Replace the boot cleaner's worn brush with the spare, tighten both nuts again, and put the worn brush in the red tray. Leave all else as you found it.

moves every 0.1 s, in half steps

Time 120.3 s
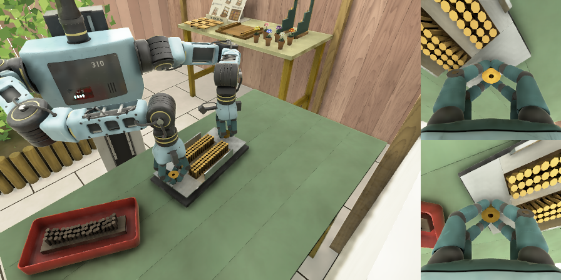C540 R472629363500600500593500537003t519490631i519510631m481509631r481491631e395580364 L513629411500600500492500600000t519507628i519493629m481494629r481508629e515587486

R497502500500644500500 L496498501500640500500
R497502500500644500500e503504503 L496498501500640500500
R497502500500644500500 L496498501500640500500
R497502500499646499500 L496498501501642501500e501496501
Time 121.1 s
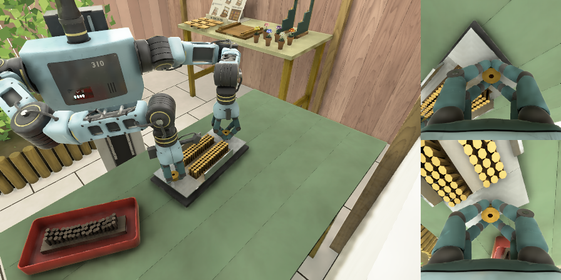C540 R472629363500600500528500404003t519490631i519509631m481509631r481490631e396583365 L512629411500600500600500502000t519507628i519493629m481494629r481508629e515586487

R499502501500644500500 L497498503500640500500
R499502501499644499500e500498500 L497498503500640500500
R499502501499644499500 L497498503500640500500
R499502501500642500500e499498501 L499500501500638500500
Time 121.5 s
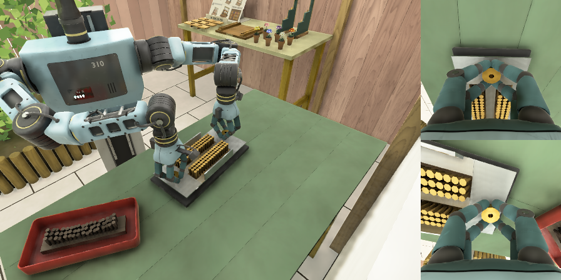C540 R472629363500600500448500414003t519490631i519509631m481509631r481491631e396584365 L512630412500600500571500429000t519507629i519493629m481494629r481508629e515586487

R499502501500628500500 L499498501501624499500
R499502501500604500500 L499498501501602499500
R499502501500568500500 L499498501500566500500
L499498501500534500500
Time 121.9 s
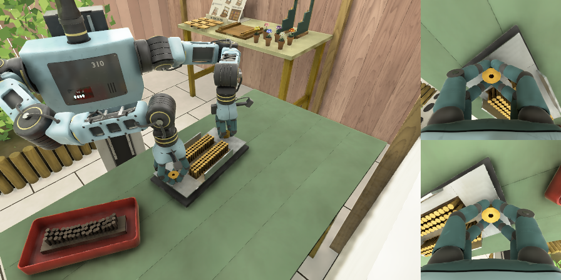C540 R472629363500600500408500461003t519491631i519510631m481509631r481491631e396584366 L512630412500600500516500401000t519507628i519493629m481494629r481508629e515586487

hold
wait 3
R499498501
hold
hold
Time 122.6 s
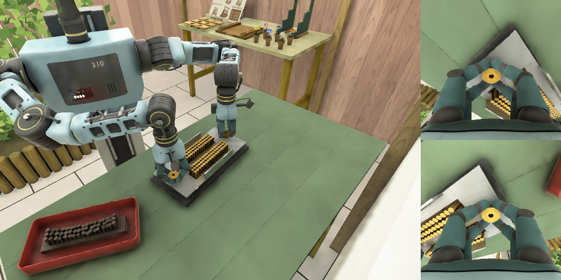C540 R472629363500600500406500467003t519491631i519510631m481510631r481491631e396585366 L512630412500600500511500401000t519507628i519493629m481494629r481508629e515586487

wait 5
R497502500m500499499r500500499
Rt500497500i500502500m500503500r500497500 Lt499496498i500510495m500509495r500490495
R497502500499490499500t500491500i500508500m500508500r500491500 L499500501499490499500t499507501i500496500m500494500r500504500
R497502500500472500500t500488500i500511500m500512500r500488500 L499500501500472500500t499514502i500487502m500485502r500513502
R497502500500434500500t500489500i500511500m500512500r500488500 L499500501500434500500t499514502i500485502m500484502r500514502
